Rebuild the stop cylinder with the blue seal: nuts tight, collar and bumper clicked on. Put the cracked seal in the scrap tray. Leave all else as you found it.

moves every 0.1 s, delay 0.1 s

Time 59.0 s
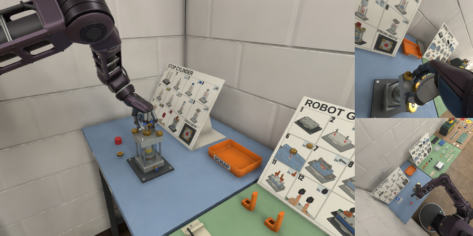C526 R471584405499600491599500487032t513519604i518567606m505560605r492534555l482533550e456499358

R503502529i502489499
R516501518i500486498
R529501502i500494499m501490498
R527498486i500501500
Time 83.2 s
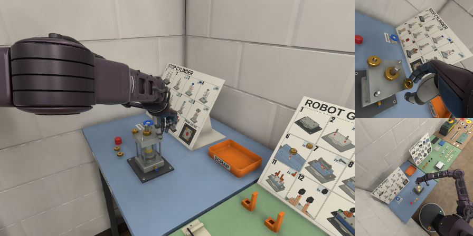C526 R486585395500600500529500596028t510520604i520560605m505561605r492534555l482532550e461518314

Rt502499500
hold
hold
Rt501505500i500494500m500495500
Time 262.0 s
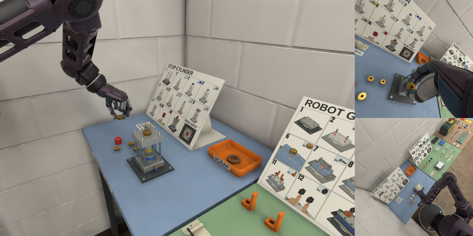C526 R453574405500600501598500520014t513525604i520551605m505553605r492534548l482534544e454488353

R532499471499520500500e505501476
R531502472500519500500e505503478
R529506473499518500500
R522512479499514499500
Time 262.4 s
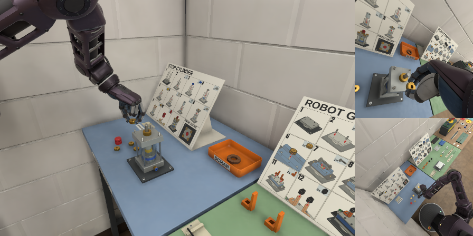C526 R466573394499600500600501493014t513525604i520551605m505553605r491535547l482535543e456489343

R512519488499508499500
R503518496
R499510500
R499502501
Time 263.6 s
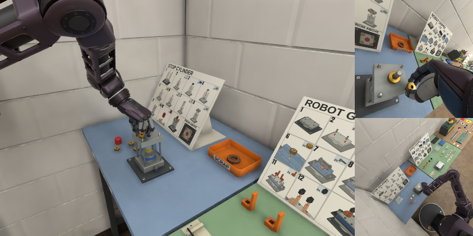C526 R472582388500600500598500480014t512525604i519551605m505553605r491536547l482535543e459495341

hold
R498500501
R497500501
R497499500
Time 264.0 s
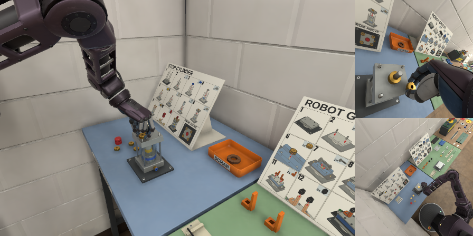C526 R472582388500600500598500480014t512525604i519551605m505553605r491536547l482535543e459495341

R498499499
R499499498
R500500499
R500500500
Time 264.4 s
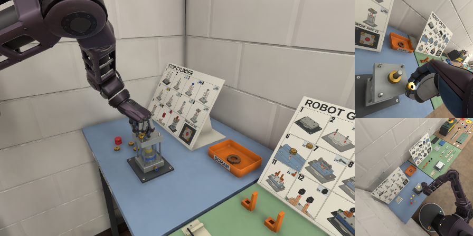C526 R472582388500600500598500480014t512525604i520551605m505553605r491536547l482535543e459495341

R500500501
R499501501
R498502501
R498502501
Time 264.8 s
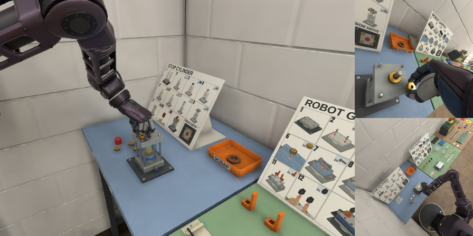C526 R472583388500600500598500480014t512525604i520551605m505553605r491536547l482535543e459496341

hold
hold
hold
R499501499t500506498i500498499m500496498
R499503499t499500500i500499500m500499500
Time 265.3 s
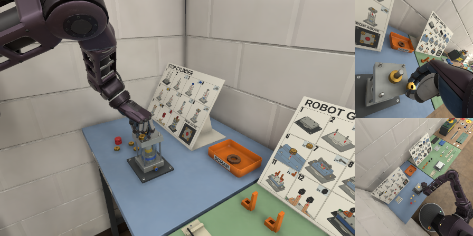C526 R472583388500600500598500480014t512525604i520551605m505553605r491536547l482535543e459496341

R499503499t500498500i500502500m500502500
R499502500t500496500i500504500m500505500
R499501506t500494500i500509500m500508500r500500501l500500501
R498500513t500494500i500509500m500506500r500499504l500499503
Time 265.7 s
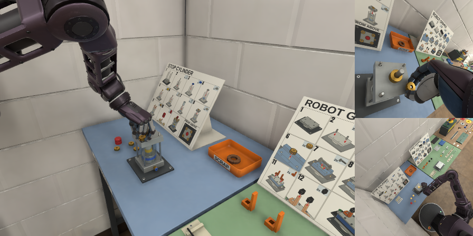C526 R472584388500600500598500480019t512522605i520553605m505555605r491536547l482535543e460497341

R491499517t500497500i500505500r500499503e497498518
R485499513r500498505l501499504
R484499499t500501500m501500500r500500503l500500503
R488500485r500501503
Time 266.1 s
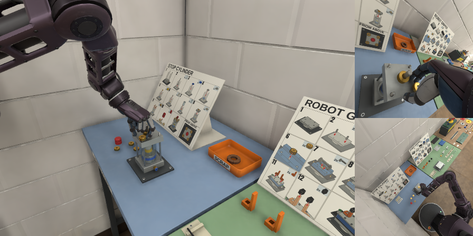C526 R470584393500600500598500480031t512518605i520560605m505563606r492535551l482534546e459497347

R490500476m500493499r500500502
R494500473m498488498l500500501
R509500477m498486497
R525500487i497490499m499494498r500499501e501501483
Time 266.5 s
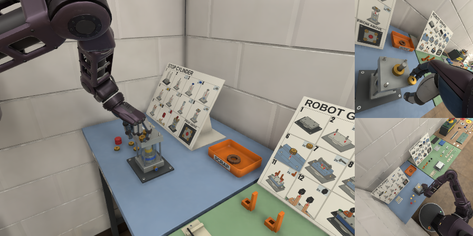C526 R468584386500600501598500481034t512518605i522568606m506563606r492534554l481534549e459496341

R528500503m500501500
R517500516i500499500m500503501
R506500522l501499501
R500499524t506502500
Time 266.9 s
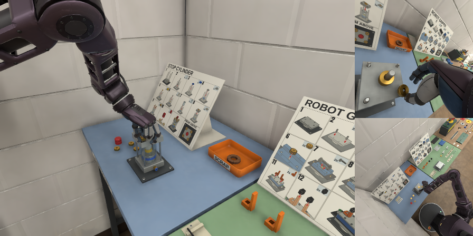C526 R476585385499600500598501480030t507516604i520559605m505559605r492534555l481534549e460497339

R486499523t512505500
R472499517t513510500
R472500501t505505500e497496509
R482499485t500501500e498495496
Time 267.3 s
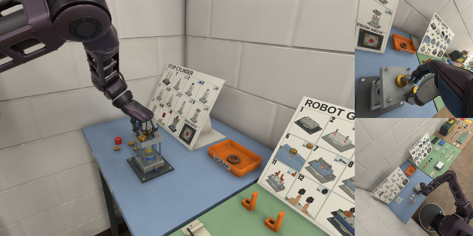C526 R471584393500600500598500480029t514518604i520560605m505560605r492533555l482533550e459497346

R489500475t498499500
R493500471m498491498
R509500477m498487497
R526500487i497490499m499494498
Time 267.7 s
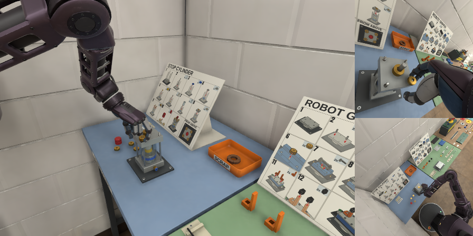C526 R468584386500600501598500481034t514519604i523568606m506563606r492533555l482533550e459495342

R528500504t499500500m500500501
R517500515i500499500m500502501
R506500522
R500499524i500501500
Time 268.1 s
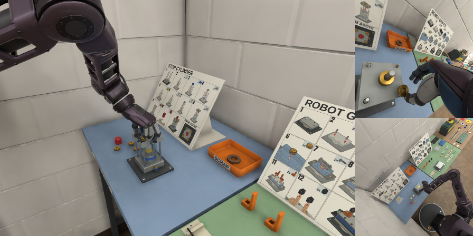C526 R476584385499600500598501480030t507517604i520559605m505559605r492533555l482533550e460497338

R485499523t512505501e497498523
R472500518t515509501e496496522
R472500501t506505500e497496510
R482499485500501500500t500501500
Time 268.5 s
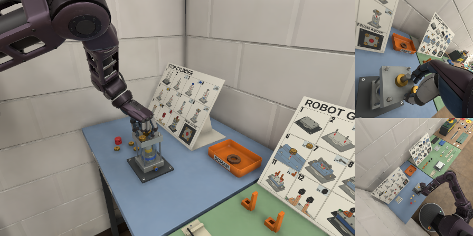C526 R471584393500600500598500481029t513518605i520560605m505560605r492533555l482533550e459496347

R489500474t497499500
R491500472m498490498
R492500479m498487497
Ri497489500
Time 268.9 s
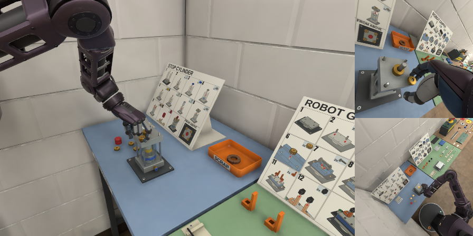C526 R468584386500600501598500480035t513519605i523569606m506563606r492533555l482533550e459495342

Ri498489499m499500500
Ri499493499m500502501
hold
R508500499
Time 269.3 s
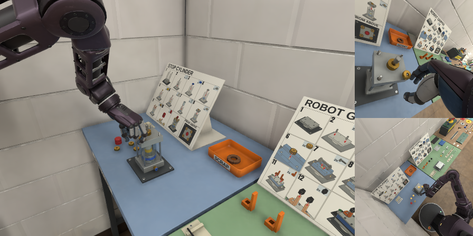C526 R466584383500600500598500479028t513518605i519560605m505559605r492533555l482533550e459495341

R525500497
R531499501
R523499509i501502501e500501502
R510500518i501504501e499500514
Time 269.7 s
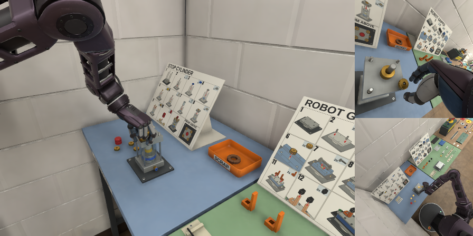C526 R474584383500600500598500479027t513518605i519556605m505560605r492533555l482533550e460496337

R504499523
R493499524t508505500
R477499522t514509500
R470501509t510510500
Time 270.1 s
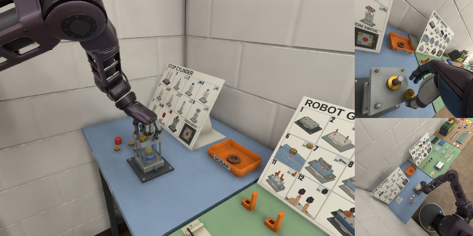C526 R476584390500600500598500480035t507512605i520560605m505560605r492533555l482533550e459497344

R476500492t502502500
R487499479t498499500e500495488
R490500472
R501500475m498487498
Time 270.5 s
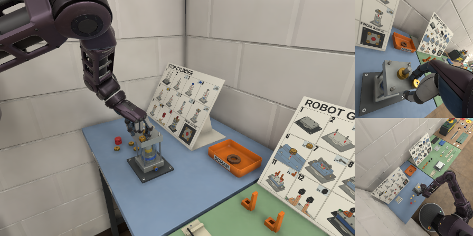C526 R468584390500600500598500480033t515520604i520561606m507570607r492533555l482533550e459496345

R519500482i497492499m499490498
R529500495i497490498m500498499
R523500510i499497499m500501500
R511500519i500501500
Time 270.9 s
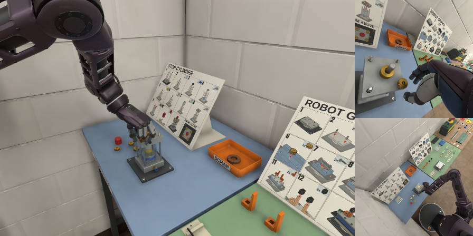C526 R474584383500600500598500480027t513519604i520560605m505558605r492533555l482533550e459496338

R504499524i500502501m500502501
R493499524t509503501e497499522
R477499522t514507501e495496525
R470500510t511510500
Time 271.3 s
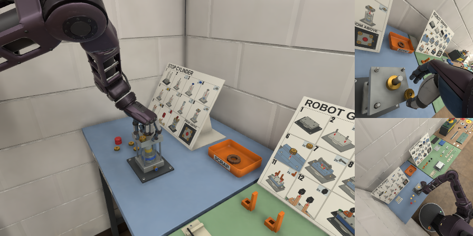C526 R476584390500600500598500480036t506512604i520561605m505560605r492533555l482533550e459497344

R476499493t502503500
R487499479t498500500
R491500472m498492498
R501500474m497487497
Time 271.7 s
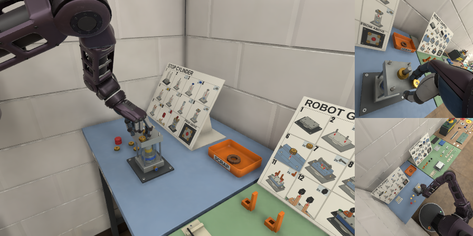C526 R468584390500600500598500480033t515520605i520561606m507571607r492533555l482533550e458495346

R519500482t499499500i498491499m499489497
R529499496i498490499m500498500
R523500510i500497500m501502501e500500504
R511501519i500501500
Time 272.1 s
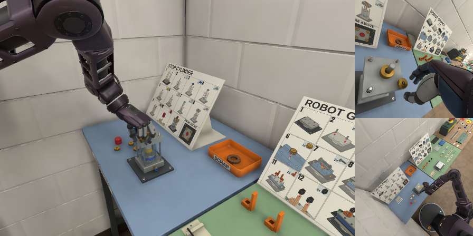C526 R474584383500600500598500480027t513519605i520560605m505557604r492533555l482533550e459496338

R504499523
R498499521t510503500i500501500
R490499515t515507501
R487500503t512511500
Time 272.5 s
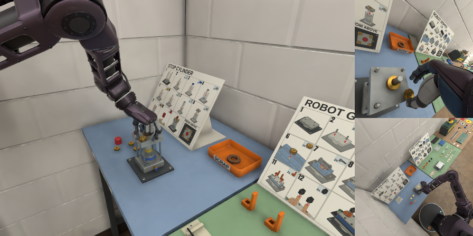C526 R476584389500600500598500480036t506511604i520560605m506560605r492533555l482533550e459496344

R488500491t502504500
R493499487t498500500
hold
R498500498
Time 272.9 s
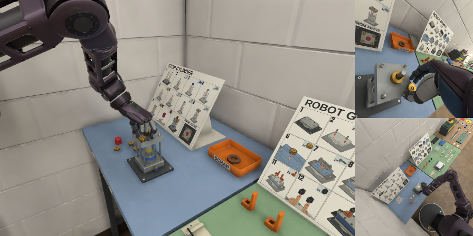C526 R472584388500600500598500480027t515520605i520560605m506560605r492533555l482533550e459496343

Rt499499500
hold
R499498500t499498500i500502500m500502500
R499487500
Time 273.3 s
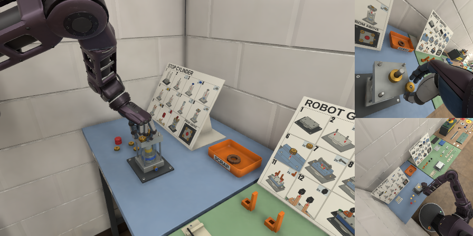C526 R472584388500600500598500480029t513519605i520560605m506560605r492533555l482533550e459496343

R496476503500499500500
R485471515499493499500e489478505
R472475528498487500500e487479519
R463485538497482500500e487485532
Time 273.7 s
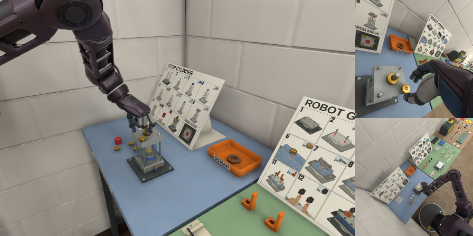C526 R471577389500600500598500483032t513517605i520562606m506562605r492533555l482533550e457491342

R460495542497481500500
R458501544497479500500
R458505543497480500500
R459514542497480500500e487509546
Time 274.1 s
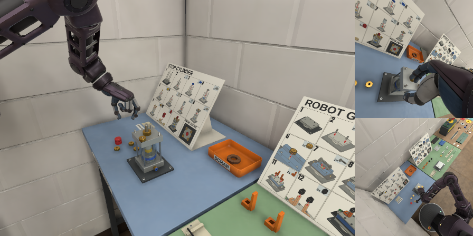C526 R455574405501600496600499508032t513517605i520562606m506562605r492533555l482533550e452487356

R463526538497482500500e487518547
R472540530498486500500e492529542
R480551520499491500500e498542535
R490557510500495500500e507554522
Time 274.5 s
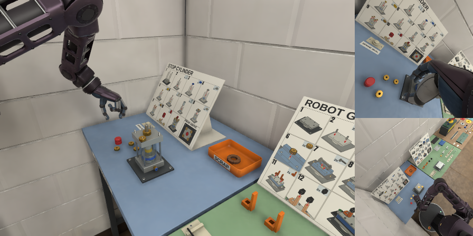C526 R441583419503600492595500532032t513517605i520562606m506562605r492533555l482533550e447494374

R496558504e512562511
R499549500e511553503
R500537499e506540501
R500520499e504524498
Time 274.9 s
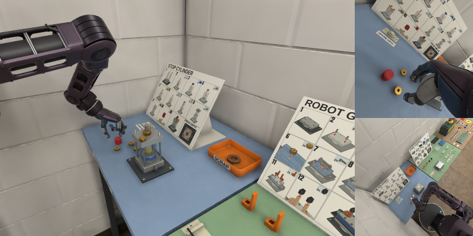C526 R438605422503600491593501537032t513517605i520562606m506562605r492533555l482533550e449515381

Re503510497
hold
hold
R499500500
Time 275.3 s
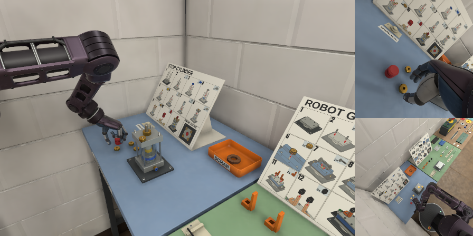C526 R439610422503600492593500536032t513517605i520562606m506562605r492533555l482533550e450521380

R499504500
R500512500
R500517500
R500519500501500500500
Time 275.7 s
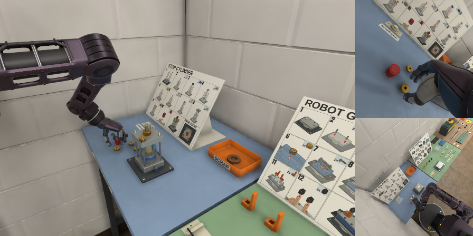C526 R439613422503600492593500536032t513517605i520562606m506562605r492533555l482533550e450523381

R500514501
R499508500
hold
hold
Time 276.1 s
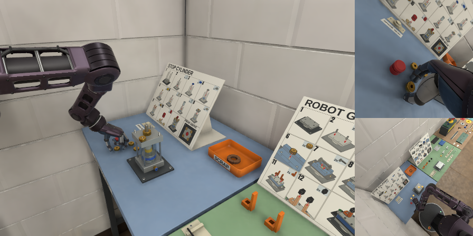C526 R439618422503600493593500536032t513517605i520562605m506562605r492533555l482533550e450528381

hold
Rt500506500i500494500m500495500
hold
Ri500494500m500495500
Rt500505500i500494500m500495500
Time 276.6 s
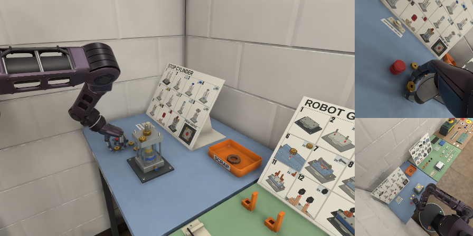C526 R439617422503600493593500536023t513522605i520557606m506558605r492533555l482533550e450528381

Rt500504500i500494500m500495500
Rt500504500i500494500m500495500
Rt500499500i500499500m500494500
Rt500505499i500497499m500498499
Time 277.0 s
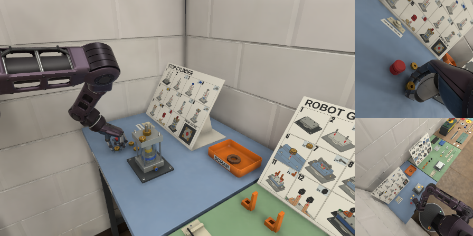C526 R439617422503600493593500536016t513524605i520553606m506553606r492533555l482533550e450528381

Rt501511497i499495498m499497498r500501498l500500498
Rt501514496i499495498r500500497
R499497500t501510497l501500498
R499487500r500500498l501500498
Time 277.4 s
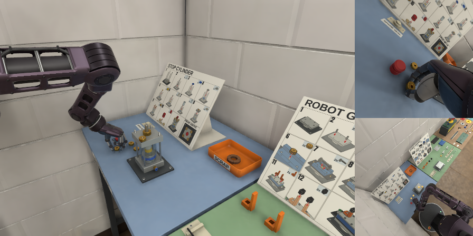C526 R439617422503600493593500536014t512525604i520552606m505553605r492534553l482533548e450528381

R499473500m500496498r500500498
R499457500r500500498l500500498
R499446501r500500498l500500498e500452493
R500440500t501510497i499494498m500496498r500500498e494442493
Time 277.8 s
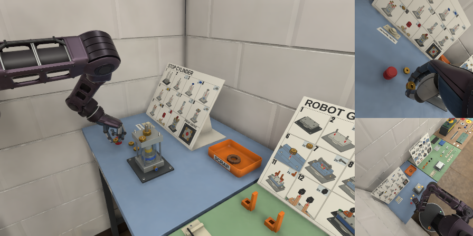C526 R439605422503600493593500536015t512525604i520552605m505553605r492533551l482533546e451521379

R501438500499501500500t501512497m500495498r500500498l500501498e488436492
R509441496499504500500i499493498r500501498e488441484
R520446493499508500500e493452476
R535461487500513500500r500501499l500501499e502471470
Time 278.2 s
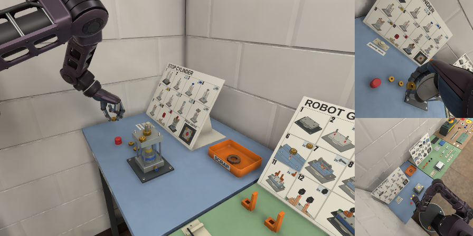C526 R441582421503600492594500533014t512526604i520552605m505553605r492534549l482534544e448498375

R547475483500517500500
R554489480499520500500
R554496480499521500500r500501499l500501499
R552503480499520500500
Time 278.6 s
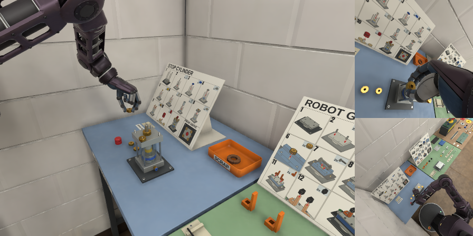C526 R460573415501600491599500510014t512526604i520552605m505553605r492535548l482535543e451490363

R547508482500518499500e510512489
R531517488500512499500e507514498
R514521495500506499500e505515505
R502516500e503511505
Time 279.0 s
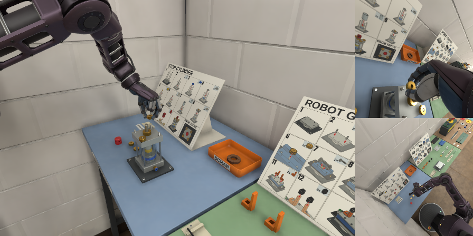C526 R476578409499600491599501489014t512526604i520552605m505553605r492535547l482535543e455495358

R499506501
hold
hold
R497501500
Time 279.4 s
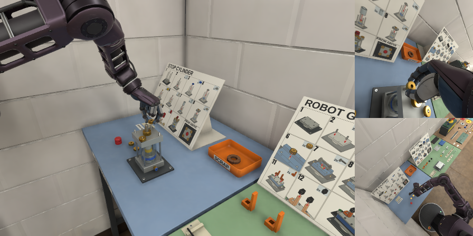C526 R477581409499600491599500488014t512526604i520552605m505553605r492535547l482535543e456498359

R497502499
R497503499
R498503500
R499503501
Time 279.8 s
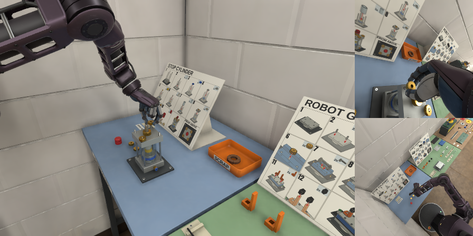C526 R476582408499600491599500488014t512526604i520552605m505553605r492535547l482535543e456498359

R500502501
hold
R498500501
R497500501
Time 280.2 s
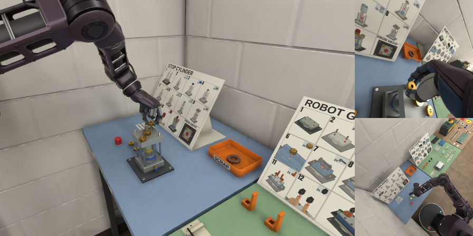C526 R477582408499600491599500488014t512526604i520552605m505553605r492535547l482535543e456499360

R497500500
R498500499
R499499498
hold
